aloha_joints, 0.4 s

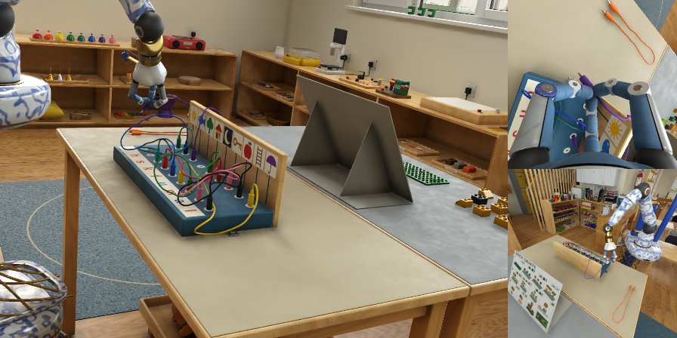R joints 63 32 7 112 34 47 -62, 380 -275 893, 34 33 -88, 90 -39 21, 2, tips 0 -8 130, 9 4 132, -8 3 132. Torso joints 526. Base. Camera -654 -1544 1244, 73 61 -30, 66 -74 12
[1.098, 0.553, 0.131, 1.963, 0.592, 0.814, -1.077, 0.01, 0.000, -0.008, 0.130, 0.009, 0.004, 0.132, -0.008, 0.003, 0.132, 0.526, 0.000, 0.000, 0.000]

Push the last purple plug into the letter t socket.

[1.445, 0.568, 0.309, 2.082, 0.779, 0.660, -1.798, 0.00, 0.000, -0.005, 0.128, 0.001, 0.000, 0.125, 0.001, -0.001, 0.125, 0.526, 0.000, 0.000, 0.000]
